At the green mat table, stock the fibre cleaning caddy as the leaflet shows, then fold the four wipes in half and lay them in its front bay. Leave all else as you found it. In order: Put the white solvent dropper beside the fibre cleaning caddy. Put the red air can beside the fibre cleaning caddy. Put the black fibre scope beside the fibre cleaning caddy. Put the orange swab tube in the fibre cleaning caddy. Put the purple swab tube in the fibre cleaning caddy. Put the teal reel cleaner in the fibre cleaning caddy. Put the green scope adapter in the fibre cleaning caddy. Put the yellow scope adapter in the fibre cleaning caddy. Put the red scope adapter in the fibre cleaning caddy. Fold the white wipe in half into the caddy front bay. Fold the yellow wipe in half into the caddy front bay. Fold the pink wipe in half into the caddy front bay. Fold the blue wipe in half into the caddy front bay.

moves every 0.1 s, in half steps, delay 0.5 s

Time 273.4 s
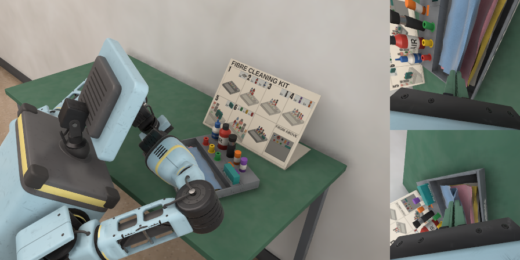C534 R509718496557578525428563469002e512666413 L492718538557578525428562469002e423677591

hold
hold
hold
hold
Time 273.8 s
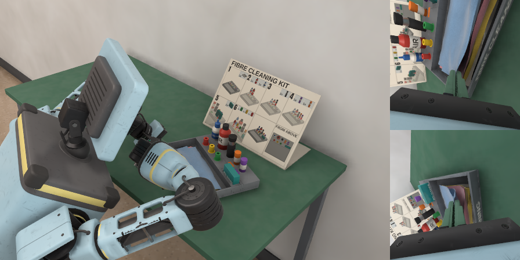C534 R506720495565571528435571472002e511666415 L489721537565571528435570471002e423679592

R500500500500500500512 L500500500500500500512
hold
hold
hold
hold
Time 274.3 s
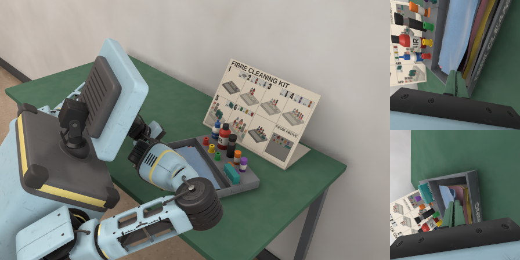C534 R506720495565571528435571472002e511666415 L489721536565571528435571472002e423679592

hold
R496496498 L496496498
R493490497 L493492497
R489484495 L489486495
R485480494 L485482495
R487478494498500504500 L486478496500500504500
R491478496497500507500 L489478495499500508500
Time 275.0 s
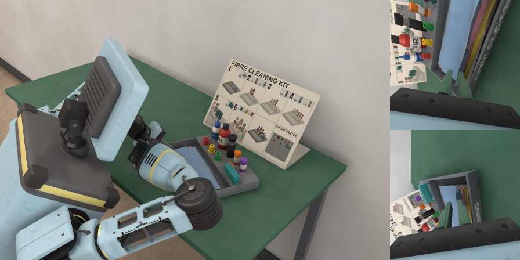C534 R506720495565571528435571472014e511666415 L489721536565571528435571472014e423679592

R495478498495500511500 L495480498495500511500
R496480498494500513500 L496480498494500513500
R498484499495500511500 L498484499495500511500
R498490499497500507500 L499490497497500507500
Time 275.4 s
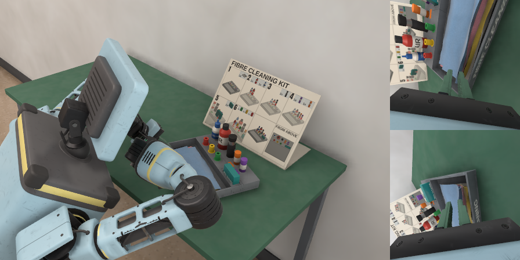C534 R504717494565571528435570472014e510664415 L486717536564571528435570472014e422677592

hold
R500498500 L500498500
hold
hold
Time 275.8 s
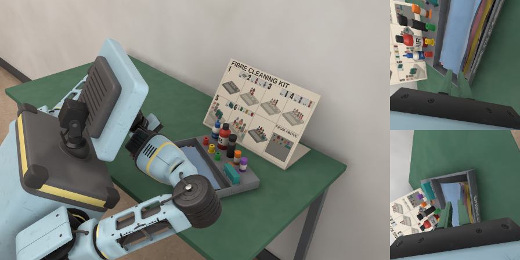C534 R502713494559576526430565469014e510662413 L485713535559576526430565470014e421674591

L505504504498500504500
L512508507498500505495
L521512511494500508500e499504502
L526514516493502512500
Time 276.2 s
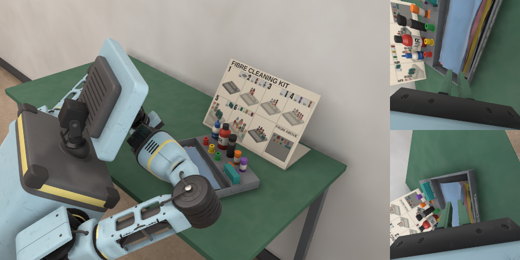C534 R502711493557579525428562468014e510662413 L485712535557579525428562469014e421674591

L527516518494500515500
L526518516494500515491
L525522513494500513500
L521526511495500511500
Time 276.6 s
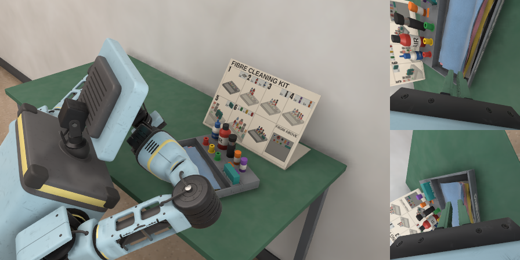C534 R502711493557579525428562469014e510662413 L487713536554581524426559468008e421674591

L514530508496500509500
L507528505497500507500
L504522502
L502516501499500502500
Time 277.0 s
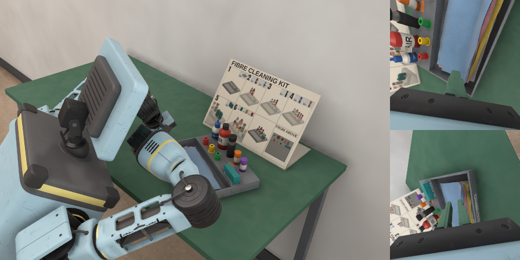C534 R502711493557579525428562468014e510662413 L493717540544588519420548465000e423677591

L500508500
hold
hold
hold
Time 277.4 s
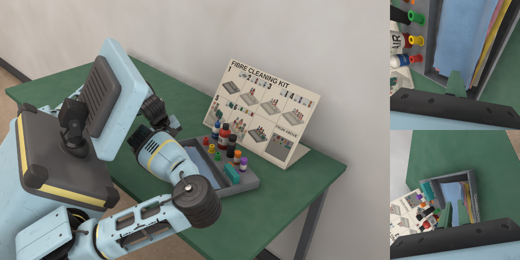C534 R502711493557579525428562468014e510662413 L495723541539590517417543464000e424680591

L498500499
L495500498
L491500496
L491500496
L491500496
L491500496
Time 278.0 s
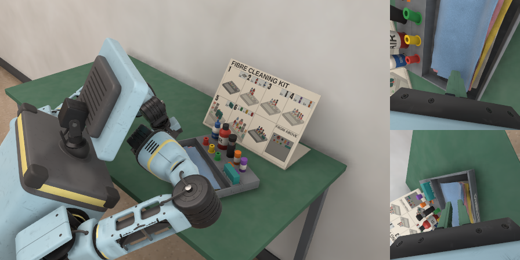C534 R502711493557579525428562468014e510662413 L495724541539591517417542464000e425681591

L489500495
L489500495
L491500496
L491500496
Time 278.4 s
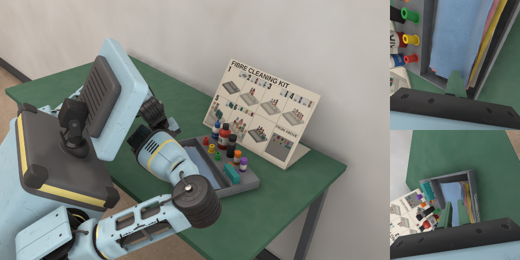C534 R502711493557579525428562468014e510662413 L493724540539591517417542464000e424681592

L491500496
L491500496e496492500
L489500495
L489500495
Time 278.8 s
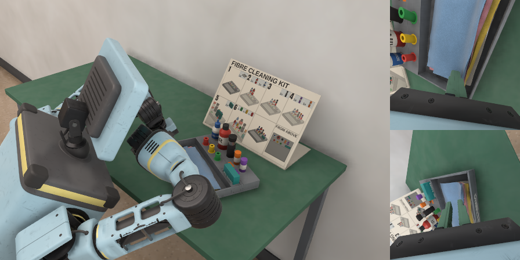C534 R502711493557579525428562469014e510662413 L491724539539591517417542464000e424681592

L491500496
L491500496
L491500496
L493500497
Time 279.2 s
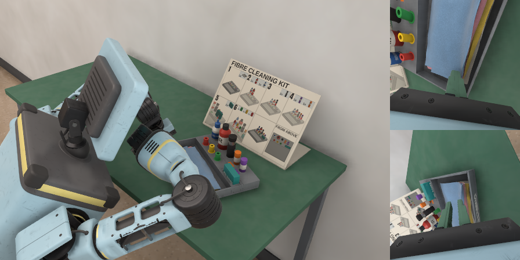C534 R502711493557579525428562469014e510662413 L489724539539591517417542464000e423680592

L496500498
L498500499
hold
hold
